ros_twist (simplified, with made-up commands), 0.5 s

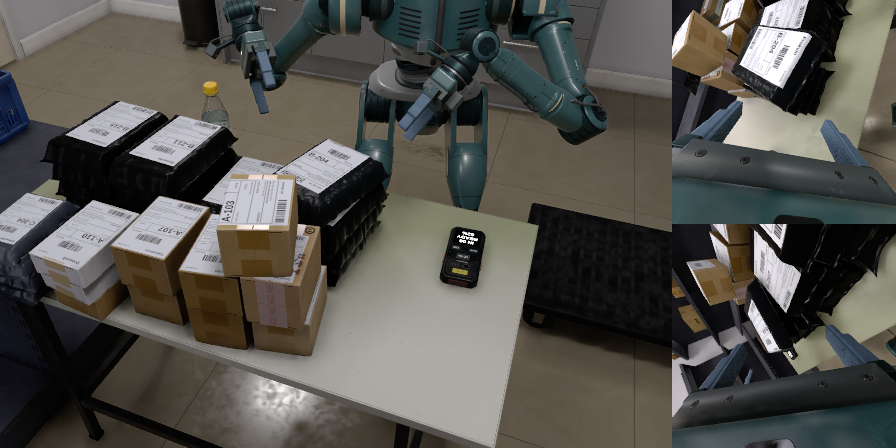R 326 -364 240, 72 35 -59, -53 -26 -81, 110. L 422 -65 227, 44 -61 -66, -75 15 -64, 110. Camera 1445 -126 820, -77 -6 -64, -8 100 0

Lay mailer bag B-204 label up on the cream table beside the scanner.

right_twist: {linear: {x: 0.193, y: 0.084, z: -0.063}, angular: {x: -0.51, y: -0.24, z: 0.05}}
right_gripper: {position: 0.110}
left_twist: {linear: {x: 0.010, y: -0.099, z: -0.037}, angular: {x: 0.45, y: -0.19, z: -0.19}}
left_gripper: {position: 0.110}
